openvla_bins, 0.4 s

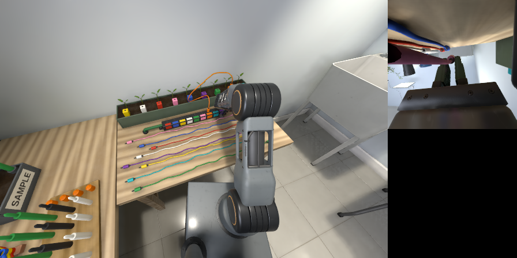R 301 -115 777, 82 14 55, -28 -74 61, 13. Base. Head 1 53. Camera 603, 0 -60 -80

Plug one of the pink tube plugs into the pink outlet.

120 98 85 148 118 175 1 128 128 128 128 128
